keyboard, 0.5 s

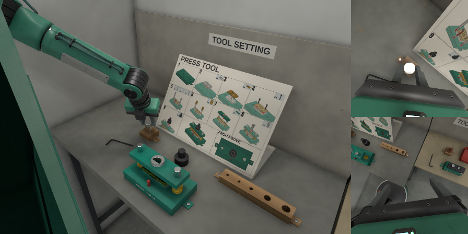R 284 255 122, 7 91 42, 99 0 -15, 110. L -100 486 683, 9 92 37, 98 -2 -20, 31. Base. Camera 555, 0 56 83, 100 0 0

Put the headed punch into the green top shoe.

L> d1 r46 s7 x15
